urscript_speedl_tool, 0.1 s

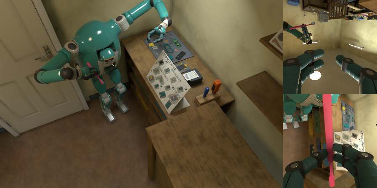R -335 1043 909, 44 69 58, 68 -68 29, 7, tips 0 -12 145, 12 12 146, -12 12 146. L 46 994 1159, -50 1 -87, 87 1 -50, 22, tips 0 20 146, 12 -19 147, -12 -19 147. Base. Camera 2275, -2 82 58, 100 3 0

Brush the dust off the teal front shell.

speedl(in_tool([-0.017, -0.244, -0.099, 0.41, -0.34, 1.31]), a=5) # right
rq_move(255) # right
set_thumb([0.000, 0.000, 0.000]) # right
set_index([0.000, 0.000, 0.000]) # right
set_middle([0.000, 0.000, 0.000]) # right
speedl(in_tool([0.000, 0.000, 0.000, 0.00, 0.00, 0.00]), a=5) # left
rq_move(210) # left
set_thumb([0.000, 0.000, 0.000]) # left
set_index([0.000, 0.000, 0.000]) # left
set_middle([0.000, 0.000, 0.000]) # left
set_base([0.000, 0.000, 0.00])
